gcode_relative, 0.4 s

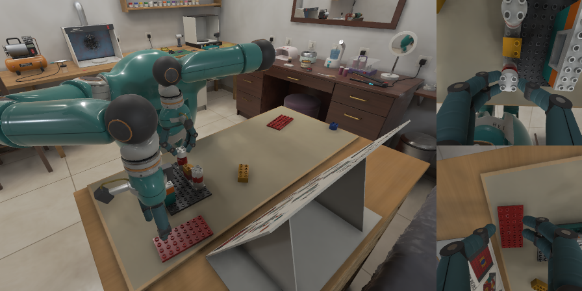R 578 -256 953, -1 -1 -100, -99 11 1, 40, tips 0 -29 145, 12 28 147, -12 28 147. L 367 -83 947, -1 3 -100, -4 -100 -3, 22, tips 0 20 145, 12 -19 146, -12 -17 146. Base. Camera 886 -332 1334, -66 50 -56, 62 79 -2

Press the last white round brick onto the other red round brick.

T1 G91 G1 X0.0 Y0.0 Z0.0 A0.0 B0.0 C0.0 S41.4
T1 M100 (thumb) 0.0 -1.0 0.5
T1 M100 (middle) 0.0 1.5 0.5
T2 G91 G1 X-0.7 Y0.5 Z0.0 A0.0 B0.0 C0.0 S6.7
